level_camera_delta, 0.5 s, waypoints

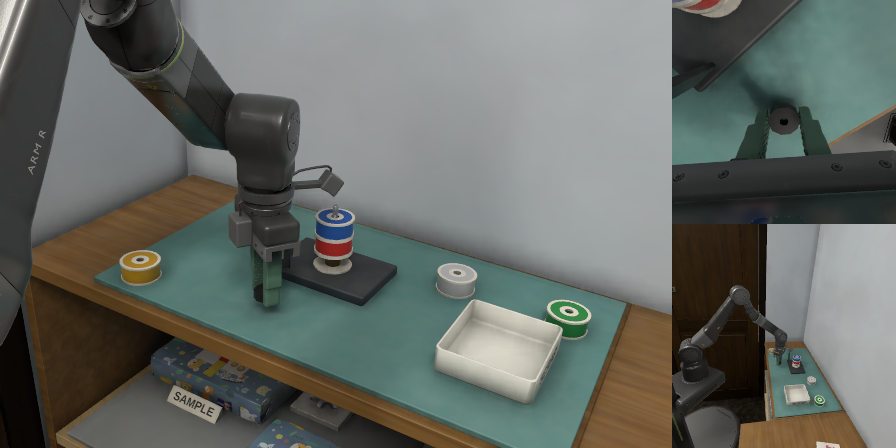R -68 495 803, 0 100 0, 45 0 -89, 30. Base. Camera 1311, 2 44 90, 100 -5 0

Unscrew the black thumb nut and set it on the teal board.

R499513500500500500537 B500500500
